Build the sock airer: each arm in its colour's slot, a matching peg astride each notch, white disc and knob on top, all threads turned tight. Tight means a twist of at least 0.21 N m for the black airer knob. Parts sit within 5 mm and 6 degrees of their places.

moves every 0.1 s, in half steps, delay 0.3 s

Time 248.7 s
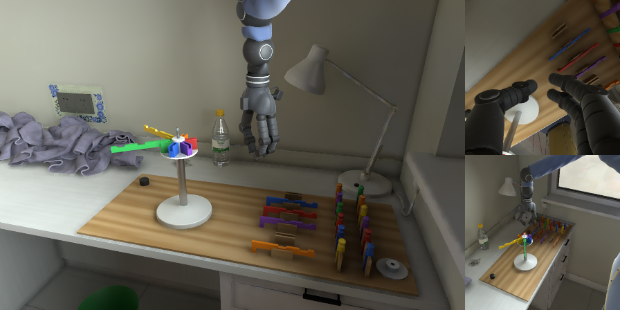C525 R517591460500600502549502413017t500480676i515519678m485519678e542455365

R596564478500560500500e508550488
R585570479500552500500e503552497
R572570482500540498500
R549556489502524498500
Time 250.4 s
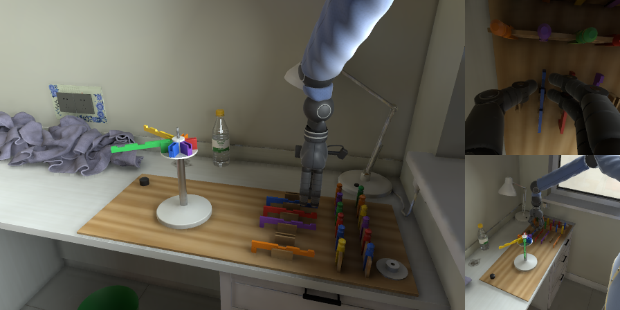C525 R552625452499600500475500403017t500480676i515519678m485519678e545477360

hold
Rt500503500i500497500m500496500
R498496498500502500500i500496500
Rt500504500i500496500m500495500
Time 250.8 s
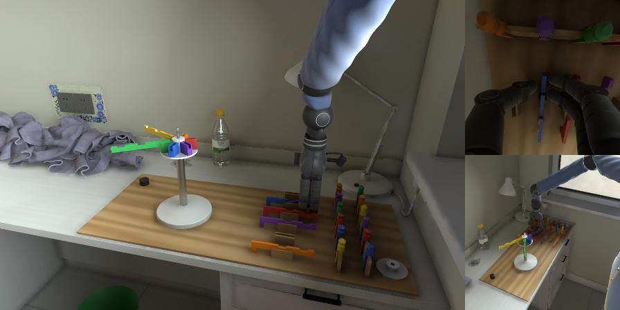C525 R552629452499600500475500403017t500480676i515519678m485519678e544480361

Rt500504500i500496500m500495500
Ri500496500m500495500
Rt500504501i500496500m500501500
Rt500504501i500496501m500501500
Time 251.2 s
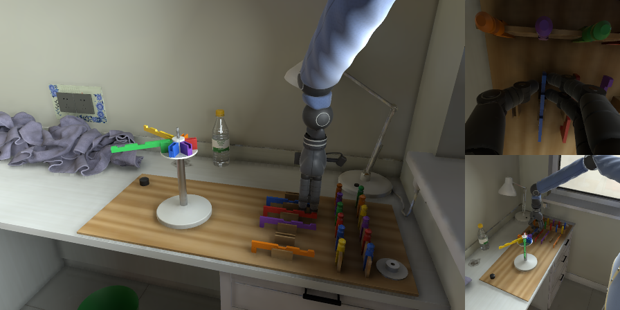C525 R552629452499600500474500404009t500483676i515515678m485515678e544480361

Rt500499500i500499500
Rt500509495i500492496m500489496
Rt500520489i500483491m500481492
Rt500528484i500478489m500476489
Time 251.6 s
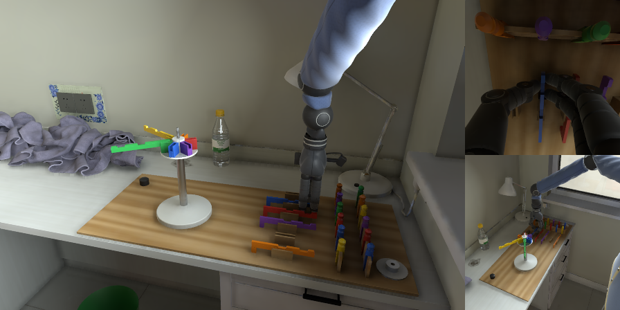C525 R552629452499600500474500403004t500487677i515513679m485514678e544480361

Rt500525486i500480490m500480490
Rt500519491i500484493m500484493
Rt500518491i500485493m500485493
hold
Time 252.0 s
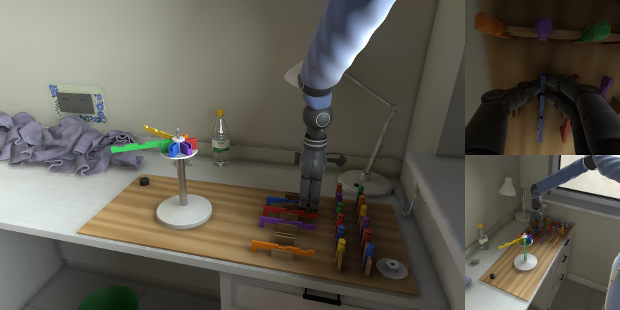C525 R552629452499600500474500403000t500489675i515511677m485511677e544480361

R498492500
R498472500
R494446499t500519491i500484493m500483493
R478418493500506500500t500522488i500481491m500481491e509462477
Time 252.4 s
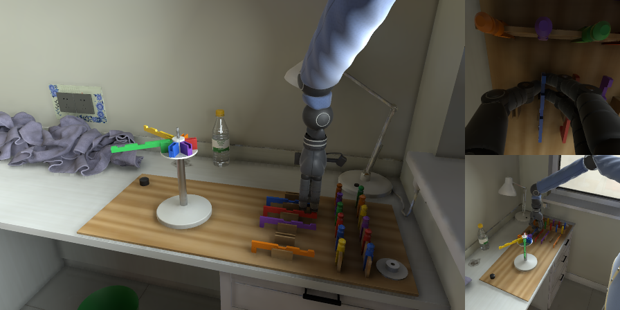C525 R552629452499600500474500403000t500488675i515511677m485511677e544480361

R459404483500514500500t500518491i500485493m500485493
R437400477500526502500t500519491i500484493m500484493
R422408471498534502500t500522488i500481491m500481491
R411414467498540502500t500525487i500479490m500479491
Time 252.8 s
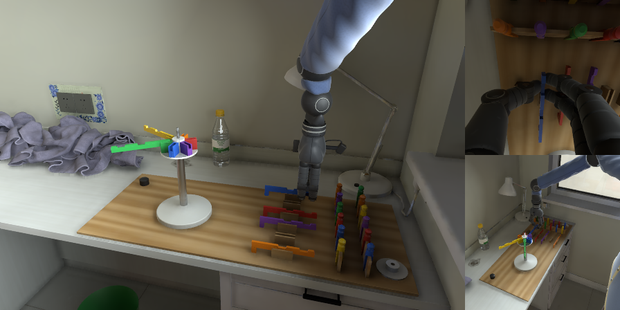C525 R549617451499600501471501404000t500488675i515511677m485511677e546475358

R406418466498544502500t500526486i500478489m500478490e511476467
R404420464499548504500e506474474
R404420466499550504500
R402424465497552505500
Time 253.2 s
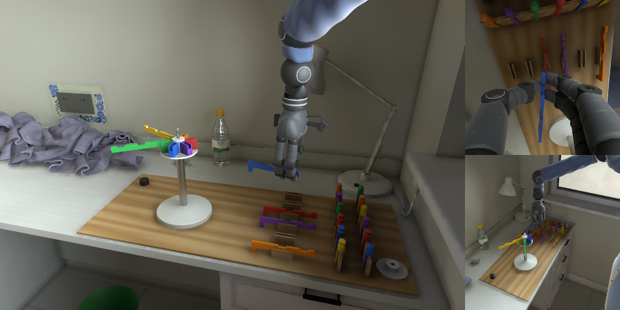C525 R533598445499600502448501415000t500489675i515511677m485511678e550468347

R404424464497554505500
R401424463497556505500
R399430461497556505500e498482498
R395432462497556505500e497478503
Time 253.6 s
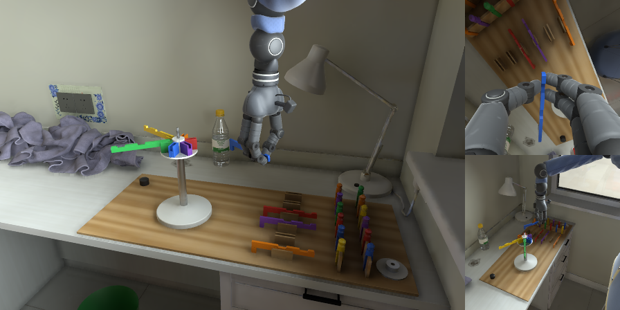C525 R514582438498600502421499439000t500489675i515511677m485511678e552463340

R393436463497554505500
R388442460495552505500
R386452460495548505500
R384468457495544505500e488484536
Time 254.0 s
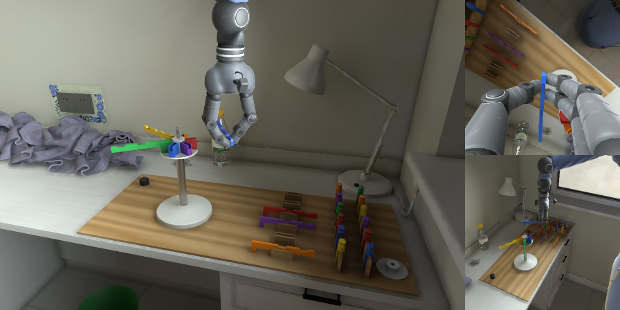C525 R493568430496600503403497475000t500489675i515511677m485511678e552458339

R384484457497540505500e485484542
R388508460497536505500e479472552
R402528465497528503500e474460559
R433540476498518502500e481480543
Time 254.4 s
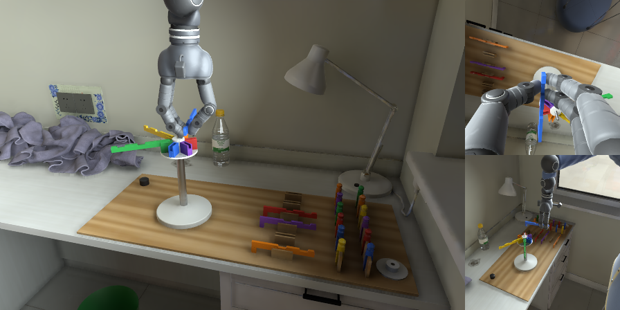C525 R467559420495600503401495513000t500489675i515511677m485511678e549453347

R466540485498508502500e491508523
R488526490
Rt500523487i500479490m500480490
Rt500518491i500484492m500484493
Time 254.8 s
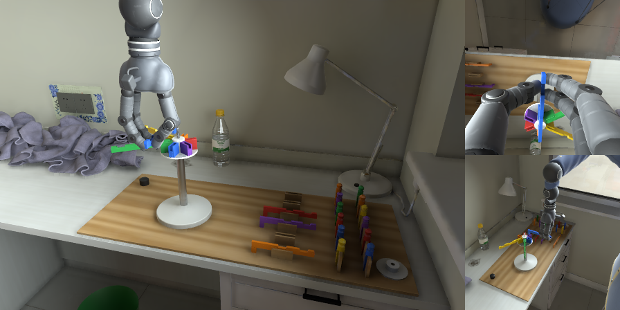C525 R453567415495600502404494527000t500489675i515511677m485511678e544449358

R496498499t500517492i500484493m500485493
hold
hold
R496502501
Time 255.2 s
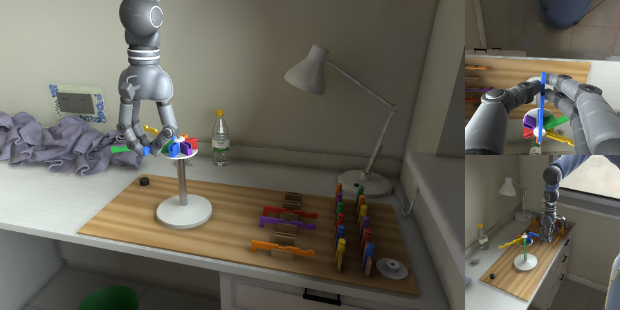C525 R453568415494600502404493527000t500488675i515511677m485511678e544450358

R496508501502500500500
R498510500
R498510498
R498510500
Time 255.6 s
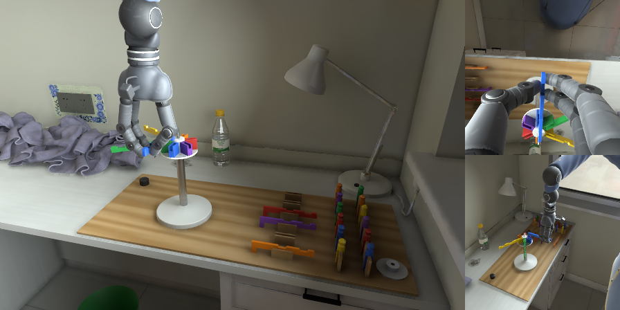C525 R453570415494600502404493527000t500488675i515511677m485511678e544450359

R496512501
R496512501
R498514500
R498514502498500500500
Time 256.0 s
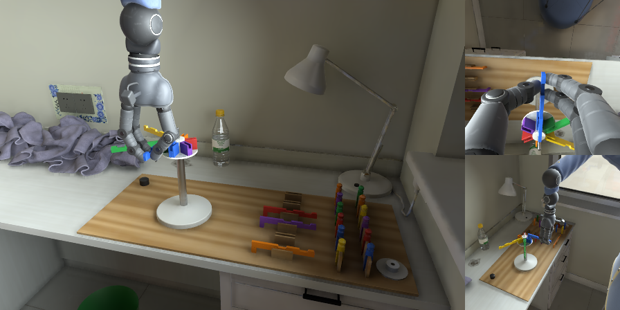C525 R453572416494600502404493527000t500488675i515511677m485511678e544452359

R498514500
R498514500
R498512500498500500500
R498510498
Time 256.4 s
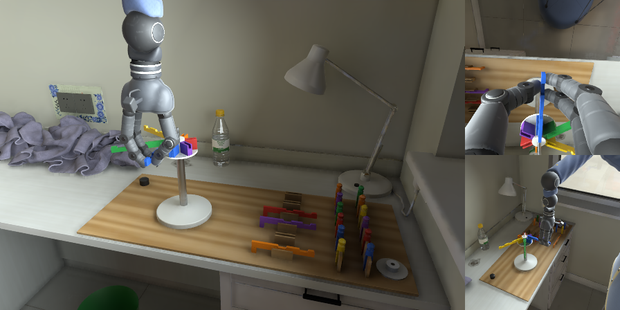C525 R453576416493600501404493527000t500488675i515511677m485511678e544454361

R498508498
R498504498
hold
hold
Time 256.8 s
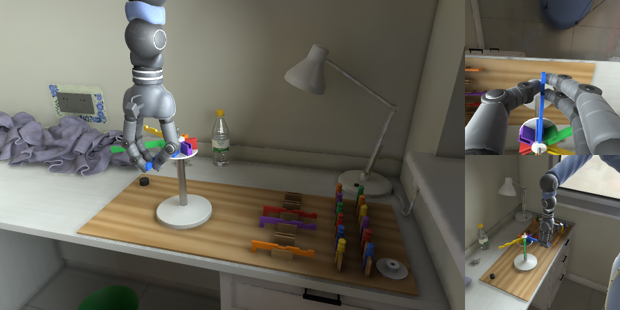C525 R453579417493600500404493527000t500488675i515511677m485511677e544456362

Rt500513494i500488494m500489495
Rt500505498i500496498m500496498
Rt500499500i500501500m500501500
Rt500498500i500502500m500502500
Rt500497500i500503500m500503500
Rt500496500i500504500m500504500
